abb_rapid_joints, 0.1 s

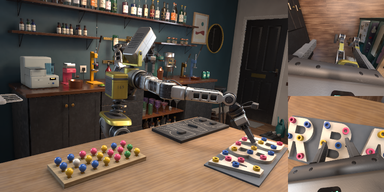R joints 86 101 -87 56 -89 54 1, 291 -819 97, 41 -41 -82, -71 -71 0, 52. L joints -15 126 48 115 -47 97 -132, 313 254 284, 0 0 -100, 0 -100 0, 110. Torso joints 372. Base. Camera -626 -1509 473, 45 87 -20, 89 -44 6
T_ROB_R: MoveAbsJ [85.8,100.6,-87.0,56.2,-89.2,54.3,0.8], vmax, fine, tool0;
T_ROB_R: g_MoveTo 52.0;
T_ROB_L: MoveAbsJ [-15.4,125.8,48.0,114.8,-46.6,97.5,-132.1], vmax, fine, tool0;
T_ROB_L: g_MoveTo 110.0;
Set_torso [372.3];
Set_base [0.0,0.0,0.0];

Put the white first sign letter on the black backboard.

T_ROB_R: MoveAbsJ [85.3,100.6,-88.5,56.2,-88.1,52.7,0.8], vmax, fine, tool0;
T_ROB_R: g_MoveTo 41.7;
Set_base [-0.2,0.0,0.0];
